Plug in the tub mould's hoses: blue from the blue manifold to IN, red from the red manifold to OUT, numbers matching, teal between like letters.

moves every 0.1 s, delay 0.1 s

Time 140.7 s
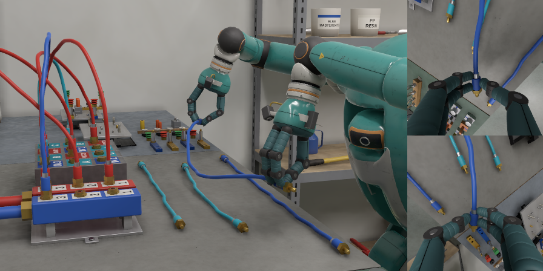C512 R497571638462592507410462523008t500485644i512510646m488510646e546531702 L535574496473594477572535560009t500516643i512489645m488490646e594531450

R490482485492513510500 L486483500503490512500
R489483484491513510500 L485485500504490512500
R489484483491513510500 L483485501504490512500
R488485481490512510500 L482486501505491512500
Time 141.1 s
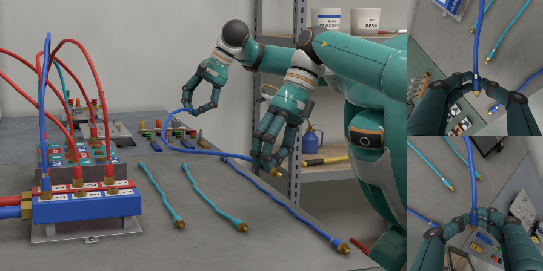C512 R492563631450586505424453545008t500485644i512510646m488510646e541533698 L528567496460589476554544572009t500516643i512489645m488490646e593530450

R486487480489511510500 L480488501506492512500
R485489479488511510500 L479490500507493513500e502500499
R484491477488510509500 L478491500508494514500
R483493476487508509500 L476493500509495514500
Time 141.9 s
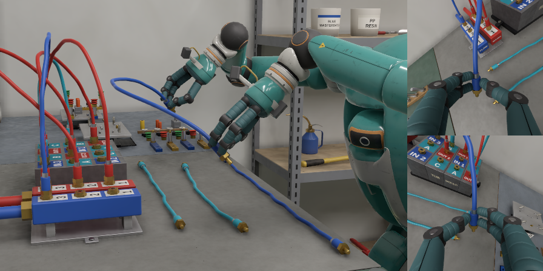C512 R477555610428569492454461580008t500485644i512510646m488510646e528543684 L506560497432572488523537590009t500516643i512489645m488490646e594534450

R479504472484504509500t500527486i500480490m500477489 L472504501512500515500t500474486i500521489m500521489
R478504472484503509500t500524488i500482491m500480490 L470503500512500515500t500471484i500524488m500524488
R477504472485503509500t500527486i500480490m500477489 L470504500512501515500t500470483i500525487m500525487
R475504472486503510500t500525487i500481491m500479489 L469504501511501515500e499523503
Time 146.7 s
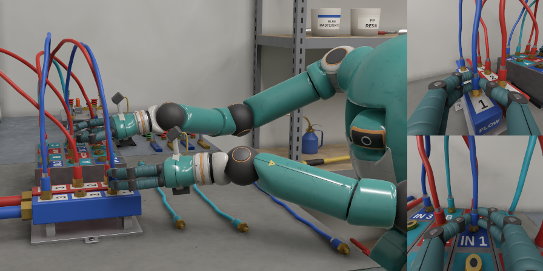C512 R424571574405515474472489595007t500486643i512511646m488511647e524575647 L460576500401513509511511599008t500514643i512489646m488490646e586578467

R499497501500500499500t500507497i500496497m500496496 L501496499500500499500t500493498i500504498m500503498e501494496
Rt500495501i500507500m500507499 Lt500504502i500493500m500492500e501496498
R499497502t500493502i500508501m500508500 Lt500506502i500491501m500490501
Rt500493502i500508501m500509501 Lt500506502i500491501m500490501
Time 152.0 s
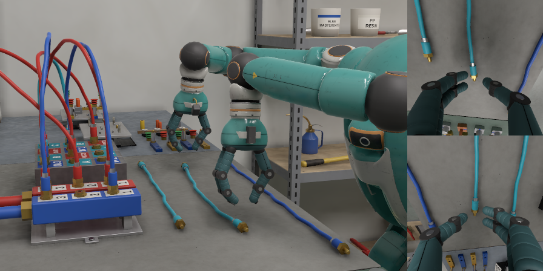C512 R490584610491599513404495474026t500478646i512521647m488521647e521534671 L519586505499599484596505527026t500522646i512479647m488479647e573534463

L500500500
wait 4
L500499499
hold
L500499499
hold
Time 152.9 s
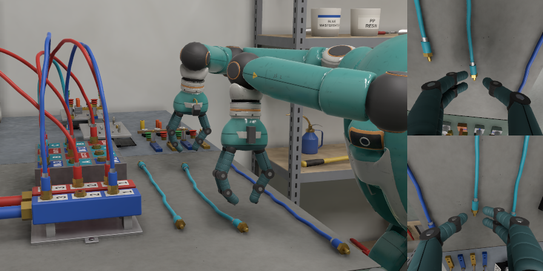C512 R490584610491599513404495474026t500478646i512521647m488521647e521534671 L519586505499599485596505527026t500522646i512479647m488479647e573534463

hold
R499511500500505500500 L496511499500493500500
R497523499500510500500 L493523499500487500500
R497527499500508500500 L494527499500490499500
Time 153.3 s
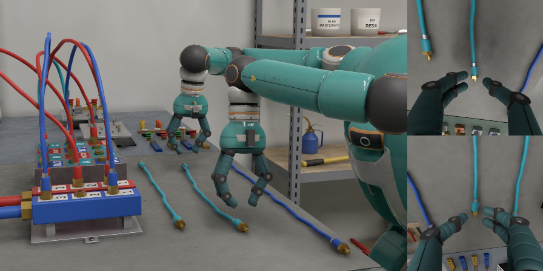C512 R489588610492599513402495479026t500478646i512521647m488521647e521535671 L518589505500599484594505533026t500522646i512479647m488479647e573535463

R498523499 L497523499500496500500
R500519500500501500500 L500519500
R500514500 L500515500
R500508500 L500509500
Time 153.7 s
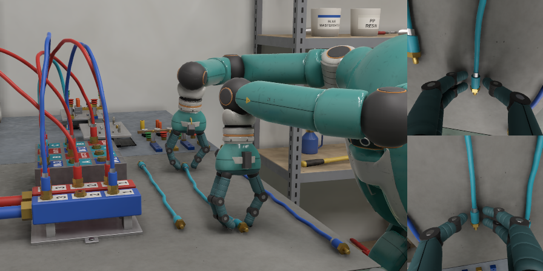C512 R489597609493599514401495484026t500478646i512521647m488521647e521540670 L517598504501599484592505539026t500522645i512479647m488479647e572540464

hold
R499504499
Rt500504500i500495500m500495500 L499508499499499500500t500497501i500505500m500505500
hold
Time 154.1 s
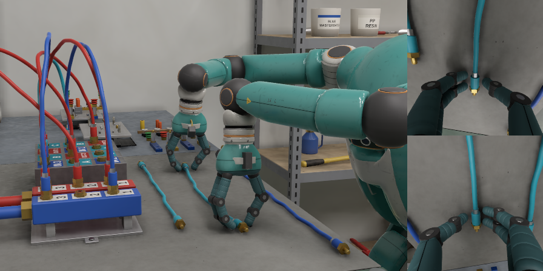C512 R489598609493599514401495484025t500479645i512521647m488521647e521541670 L517598504501599485592505539025t500521645i512479647m488479647e572541464

Ri500495500m500495500 Lm500505500
Rt500504500i500495500m500494500 Lt500496500i500505500m500505500
Rt500504501i500495500m500494500 Lt500496500i500505500m500505500
Ri500495500m500494500 Li500505500m500505500
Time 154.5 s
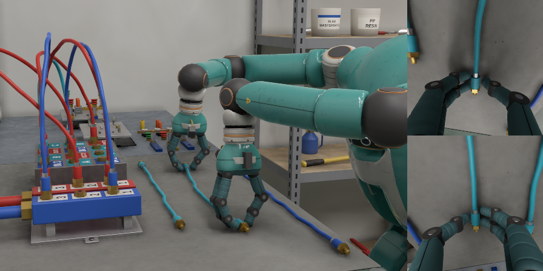C512 R489598609493599513401495484014t500483645i512515647m488514647e521541670 L517598505502599484592505540016t500519645i512485646m488486647e572541464

Ri500495500m500499499 Lt500496500i500505500m500505500
Rt500499500i500495500 Lt500501500i500505500m500500499
Rt500502500i500499500m500497499 Li500505500m500500499
Rt500515494i500490496m500487496 Lt500494498i500504498m500506497
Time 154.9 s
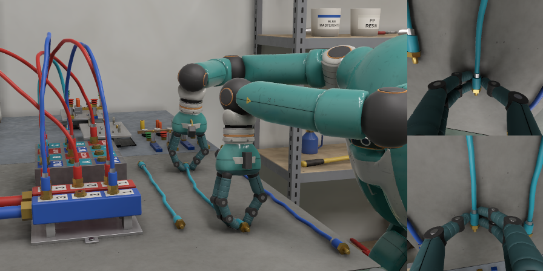C512 R489597609493599513401495484012t500483646i512512647m488513647e521541670 L517598504501599484592505540014t500519645i512488647m488488647e572541464

Rt500528485i500481490m500478490 Lt500480492i500513494m500517494
Rt500535478i500474485m500472485 Lt500468483i500522488m500525488
R499501500i500474486m500472485 L500505500t500467481i500525487m500526486
R500496499 L500501500
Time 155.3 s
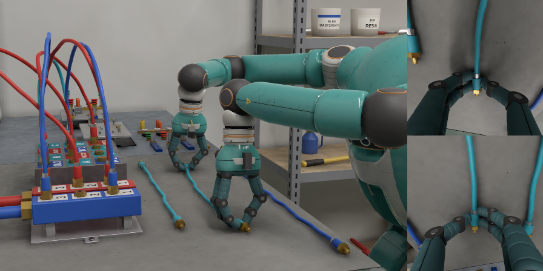C512 R489598609492599514401495484007t500486644i512511646m488511646e521541670 L517598505501599484592505540009t500516644i512490645m488490646e572541464

R500491498 L499495501m500526486
R500486498t500532480 L499488502t500469482
R500487498 L500487502t500474487i500521490m500522489
R500493499 Lt500478490i500518492m500519492
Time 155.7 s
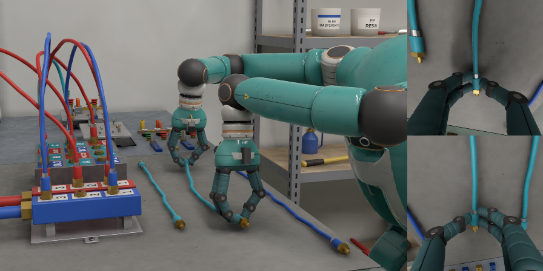C512 R489593609492599514401495484007t500487644i512511646m488511646e520540670 L517595505501599484592505540008t500515644i512489646m488490646e571540464

L500499500
Lm500519491
hold
R500496500500502502500 L499495501500498502500
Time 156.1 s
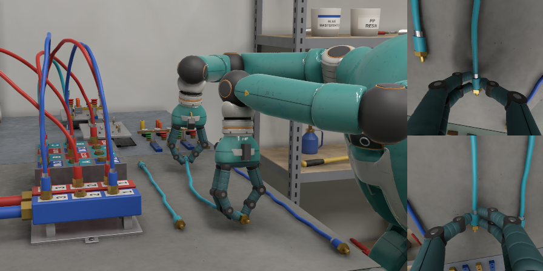C512 R489592608493599514401495484007t500487644i512511646m488511646e520539669 L517594505501599484592505540009t500515644i512489646m488490646e571539464

R499488499499507505500 L498487503499494505500
R498480498497511508500 L497480504498491507500
R497477498496513509500 L496477505498489509500e498486502
R496475497496514510500 L495475506498487510500
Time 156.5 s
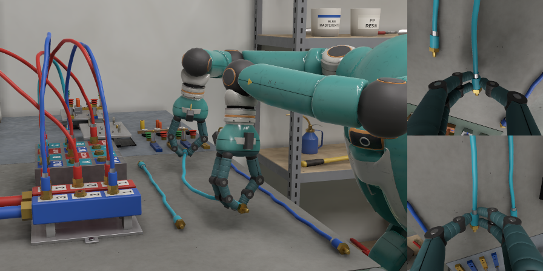C512 R488586608485598512401486496007t500487644i512511646m488511646e520537670 L515588506495598482586513548009t500515644i512489646m488490646e571537465

R496475497496514510500 L494475506498487511500
R495476497495514510500e501487501 L493476507499487511500
R495476497495514510500 L493476507499488511500
R495477496494514511500 L493476508500488511500e498480504
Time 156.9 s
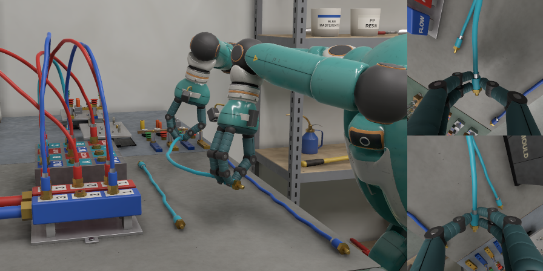C512 R485575606473596510406471518007t500487644i512511646m488511646e521532671 L512577509483596477572528564009t500515644i512489646m488490646e570531466

R494478495493513511500 L492477509501488512500e498480504
R493479496492513510500 L492478509501489512500e498486504
R493480496491512510500 L491481509502489512500
R492481495490511510500 L489481510503490513500
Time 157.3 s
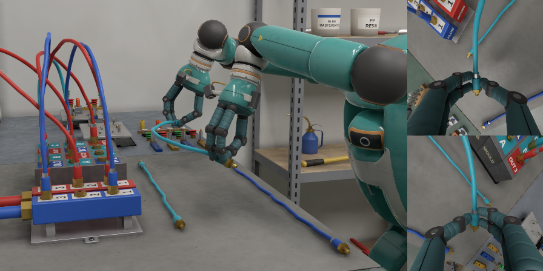C512 R482565604459591507418460540007t500487644i512511646m488511646e521529671 L508567513470592474553539575009t500515644i512489646m488490646e569524468

R492484495489511509500 L489484511505491514500
R490485494488510510500 L488485512506492514500
R490488494487509510500 L487488512506493514500
R489491494486507509500 L486490513507495515500
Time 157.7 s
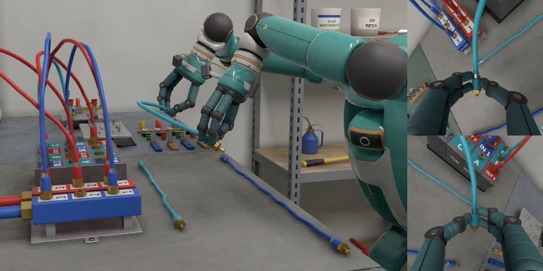C512 R477558602445583498434458562007t500487644i512511646m488511646e522528673 L502559518453585476532542585009t500515644i512489646m488490646e567523470

R489494493485505509500 L486493514509496515500
R488497493484504508500 L485497513510498515500
R488499493484503508500 L484501513510500515500
R487502493484501508500 L484502513511501515500
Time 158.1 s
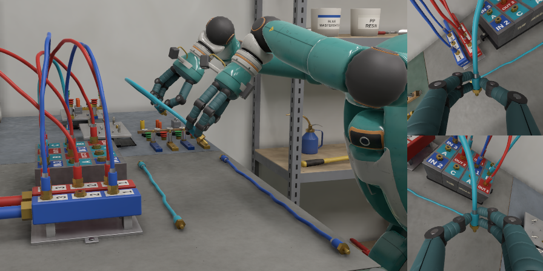C512 R473556599436575485442465574007t500487644i512511646m488511646e524530677 L496557524438577484521536591009t500515644i512489646m488490646e567525469

R487503494483500508500 L484503514511501514500
R486503493483500508500e509511514 L483503514511501514500
R485504492484500509500e507512510 L481503514511502515500
R484504491484500509500 L479504514510502515500
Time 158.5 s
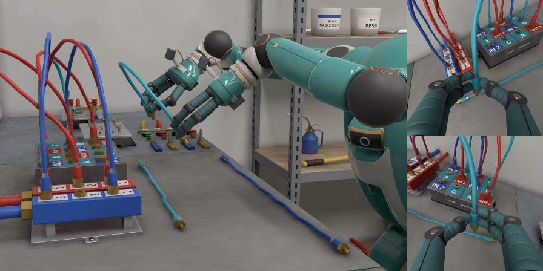C512 R465557595426559467447479582007t500487644i512511646m488511646e528537684 L487558531421561498515523596009t500515644i512489646m488490646e568535467

R483505490483500509500 L477505514510501514500
R479505489484500510500 L473504513510501514500t500478489
R476506487485500510500 L469505513508501514500
R472506484486500511500 L462505511506501513500t500475487i500521490m500522489
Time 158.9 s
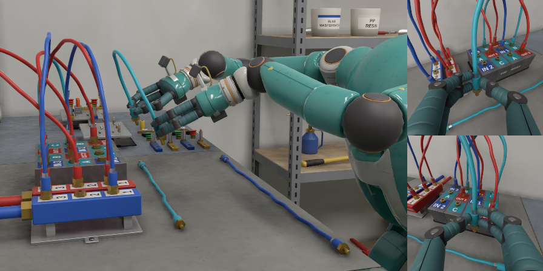C512 R458558590420541457449490585007t500487644i512511646m488511646e529544685 L477559537411545506513513598009t500515644i512489646m488490646e567544469

R469508482489500511500e495531482 L454505509504501510500t500472484i500523488m500524487e487516520
R471508483493500510500e494526479 L450505507502500509500t500469481i500526486m500527485e484511524
R476505486496500508500e496525480 L449504506501500509500
R482504490497501506500e498524482 L451505505501500509500
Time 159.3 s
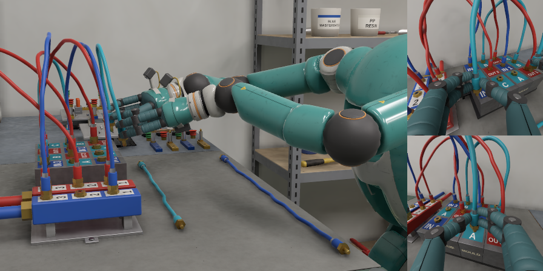C512 R445561582415522452449495586007t500487644i512511646m488511646e527557678 L456562541405530509512509599008t500515644i512489646m488490646e561551478

R486502492497501505500e499519485 L454503505501500509500e487521534
R490502494498500504500e500514489 L462503504501500508500e490523534
R494501497e500508493 L470503502501500506500
R497500498499500501500e500504496 L480501501500500504500
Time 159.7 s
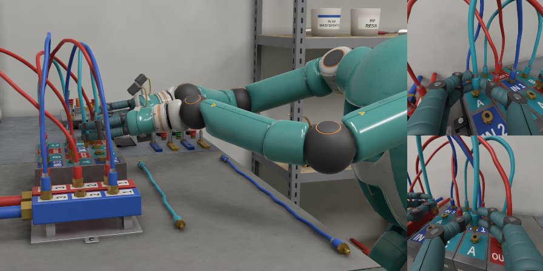C512 R439562579414514451450494587007t500487644i512511646m488511646e527566671 L438563543402519510511509599008t500515644i512489646m488490646e555559492

L489500501500500503500
R499500499 Lt500471483i500524487m500525486
L498500500t500476488i500520490m500521489
Lt500478489i500519491m500519490
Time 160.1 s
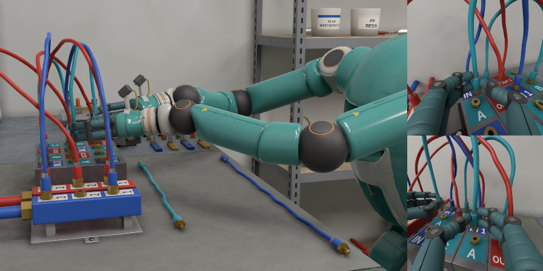C512 R438562579414514451450495587007t500487644i512511646m488511646e527567670 L433563543402515510511509599008t500515644i512489646m488490646e554560498

hold
hold
R502507501503500500500 L502507499497500498500
R504514502504500499500 L503513498495500496500
R502513501503500499500 L500512498
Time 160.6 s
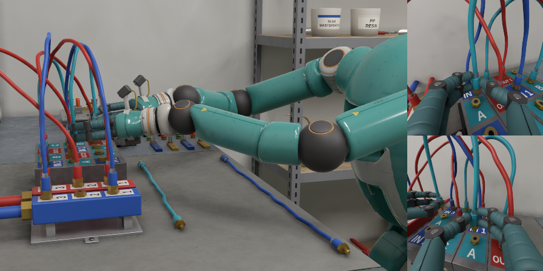C512 R439563579414514452450493587007t500487644i512511646m488511646e527567670 L433564543402516510511511599008t500515644i512489646m488490646e554560498

R498508499 L498507500499500499500
R497506498 L497506501
R497505499 L497505501
R498504499 L497504500
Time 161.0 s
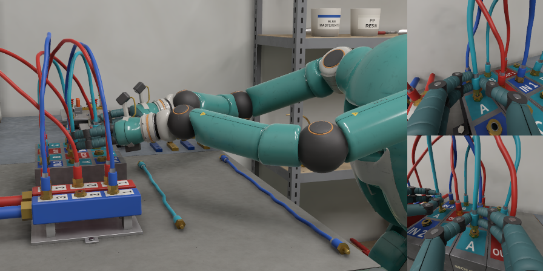C512 R439567579414516452450492586007t500487644i512511646m488511646e527568670 L433568542402519509512513598008t500515644i512489646m488490646e554560498

R499504499 L498504500
R499506499 L499506500
R499508500 L499508500
R499508500 L499508500t500475487i500522490m500522489
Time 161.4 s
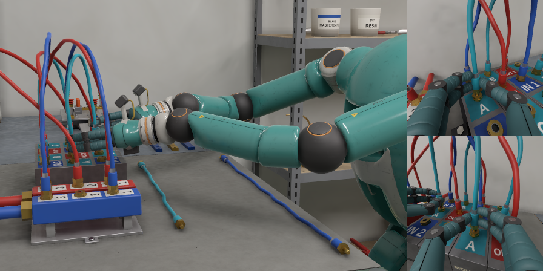C512 R438568578414516452450492586007t500487644i512511646m488511646e528569669 L432570543402519509512513598008t500515644i512489646m488490646e553561500

Lt500472484i500524488m500525487
Lt500469482i500527486m500527485
hold
R498507500
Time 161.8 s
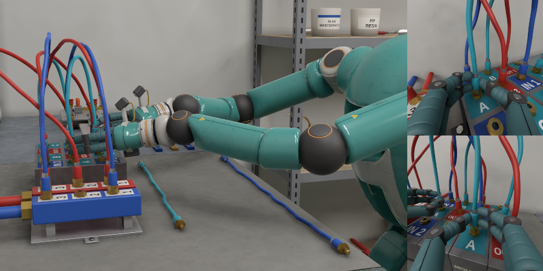C512 R438569578414515452450491586007t500487644i512511646m488511646e528570669 L432571543402519509512513598008t500514644i512489646m488490646e554562500

R498510500 L499507499
R498513501501500498500 L499511499500499498500
R498513500 L498514499
R497517500 L498517499
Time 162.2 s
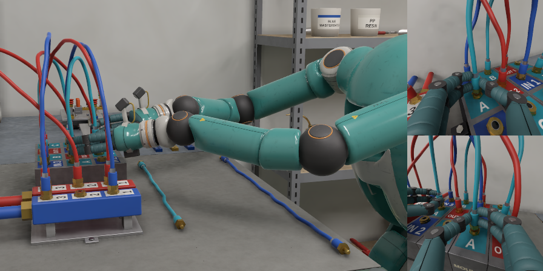C512 R438570579414516452450491586007t500487644i512511646m488511646e528571669 L432571543402519509511513598008t500514644i512489646m488490646e554562500

R497520500501500497500e500502499 L497520499500500497500
R496523500 L496523499
R496526500502501496500 L496523499
R496528500 L496526499500499496500
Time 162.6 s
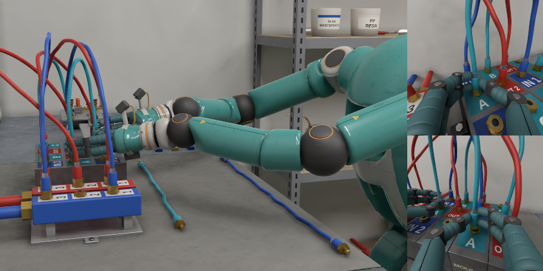C512 R438570578414515451450491586007t500487644i512511646m488511646e528571669 L432572543402519509512514598008t500514644i512488646m488490646e554563501

R495525499 L495527499
R495523499 L495524499
R497513500501500496500 L497514499500500497500e500499496
R498503501500500498500t500531481 L499503499500500499500t500471482i500527486m500527485
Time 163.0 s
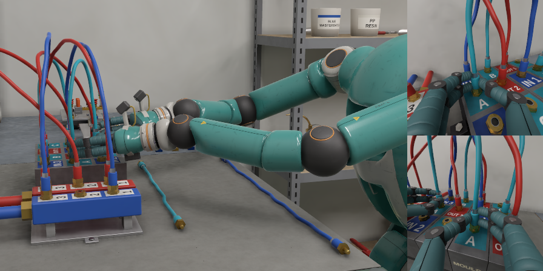C512 R438571579414515452450491586007t500487644i512511646m488512646e528572668 L433573543402518509511514598008t500514643i512488646m488490646e554563502

R499499501t500524487i500481491m500480490 L499499499t500478488i500520490m500519490
R499497501t500507497i500496497m500495497 L499497499t500493498i500505497m500504497
Rt500495501i500507500m500506500 L500497499t500505502i500494500m500492500
R499497501t500493501i500508500m500508500 Lt500506502i500492500m500491500
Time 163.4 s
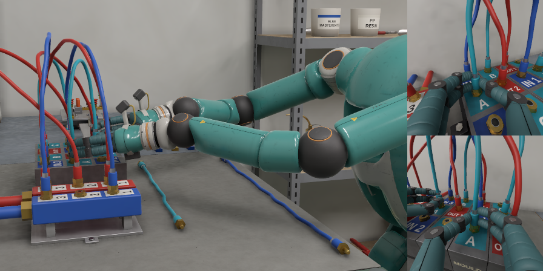C512 R438571579414517452450492586008t500486644i512512646m488512646e528571669 L433572543402519509511513598009t500514644i512488646m488490646e554563499

Rt500493501i500508501m500508500 L499498499t500507502i500492501m500490501
Rt500494501i500504501m500505500 Lt500505501i500496501m500495501
Rt500498500m500501500 Lt500501500m500499500
Rt500501500
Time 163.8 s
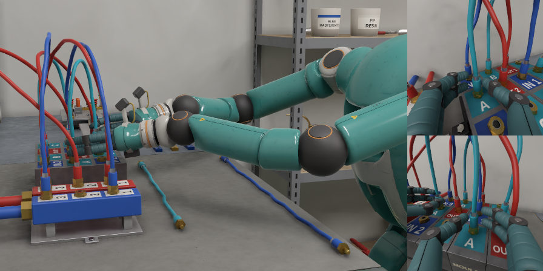C512 R438570579414516452450492586023t500479645i512519646m488520646e528570669 L432571542402519509511514598024t500521646i512480647m488480647e554562499

R500503499
L500502501
Lt500499500
hold
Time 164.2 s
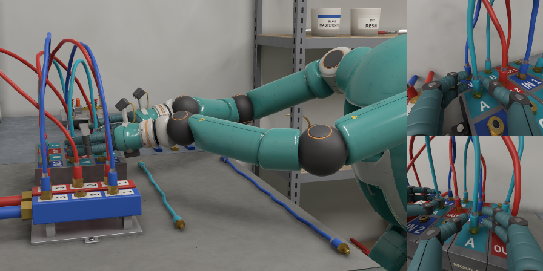C512 R438570579414516452450492586023t500480645i512520647m488519646e528571669 L432571542402519509511514598024t500521646i512480647m488481647e554562499

hold
R503501501500500499500 L513500499500500497500
R505501503501500498500 L527499497500500495500
R508499505502500498500 L537498495499500493500e512496468
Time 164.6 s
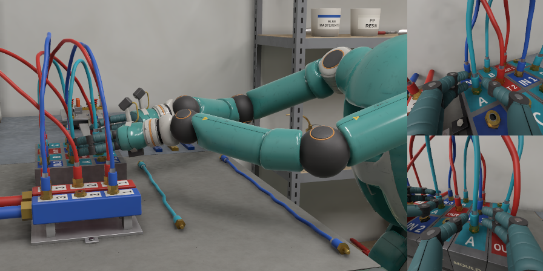C512 R439571579414517452450492586022t500480645i512520647m488519646e528570669 L436571542403522509512513598023t500520646i512480647m488481647e554562497

R511498506502500497500e501489511 L542498495499500492500e513492467
R516498509503500495500e501485515 L547497495499500491500e515492468
R521496512504500493500e503482518 L551497495499500490500e517493469
R527495515505500491500e504477522 L553496493499500490500e517492471
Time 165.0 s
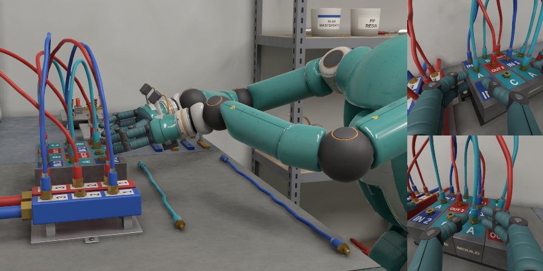C512 R445570583415524453450492586022t500480645i512520647m488519646e529566674 L456570540406533508513513598023t500520646i512480647m488481647e561560483

R531493518507500490500e505471524 L552494491498500491500e517489472
R534494521511499490500e506467524 L551496486495500490500e517484473
R535494522514498491500e507465521 L549496481493500488500e516479475
R534495522516498491500e506466517 L546496477491499486500e516475477
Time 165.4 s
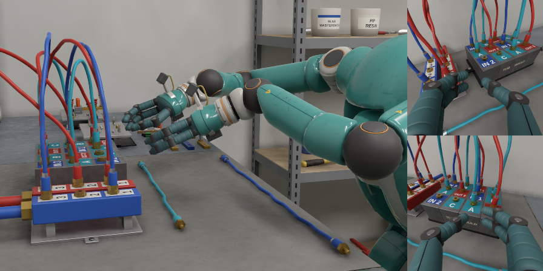C512 R459567591420542457448488584022t500480645i512520647m488519646e531554684 L479568535412547506515516597023t500520646i512480647m488481647e568555471

R532496521517498491500t500498500i500501500m500502500e506469513 L545496475489499485500t500502500i500499500m500498500e515474480
R530496520517498492500e505472509 L543495474489499485500e515474482
R529497520518498492500e504475506 L541496473489500485500e515474484
R528497519518498493500e502478503 L539497473488500485500e515475486
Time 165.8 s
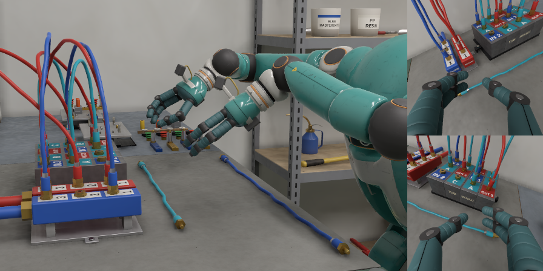C512 R473566601427561468443474578025t500478645i512520647m488521646e534541691 L498567524424564497519528594025t500522646i512480647m488479647e575545462

R527497519518497493500 L538497473488499485500
R526497518518497493500 L537497473488500485500
R526499518517496493500 L536498474489501485500
R525501517517495493500 L534500474490502485500
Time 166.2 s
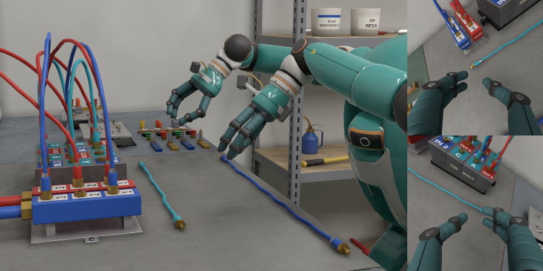C512 R487565610437576485436459565026t500478645i512521647m488521646e535531692 L518566510441579483528540587026t500522646i512479647m488479647e584533455

R523502517516493492500 L533502475491504485500
R522504516515492492500 L531504477492505485500
R521505515514490492500 L529506478492506486500
R519508513513489491500 L527508480494508487500e524489491
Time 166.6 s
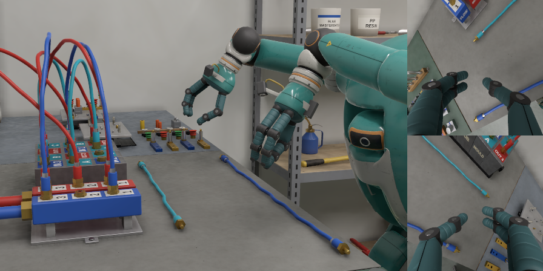C512 R496566617446584495425454548026t500478645i512521647m488521646e536528693 L530567501456587477541543580026t500522646i512479647m488479647e591530451

R517509512512489491500 L525509481495509487500
R516510512511488491500 L523510483496510487500
R515510511511487491500 L521511484497510487500
R513511511510486490500 L520511485498511488500
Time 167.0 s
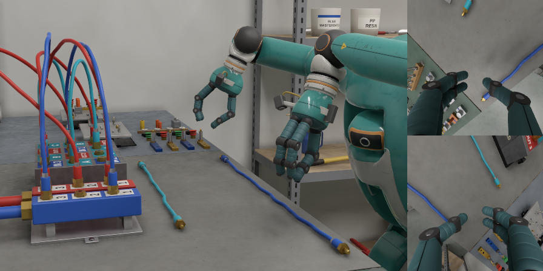C512 R505571623459591503411460522026t500478645i512521647m488521646e539526695 L543572492471593476563537568026t500522646i512479647m488479647e604525447

R512512510509486490500 L518512486499511488500
R512513509508486490500 L516512487499512489500
R511513508507486490500 L515513487500512489500
R509513507507486490500 L515514488501512489500
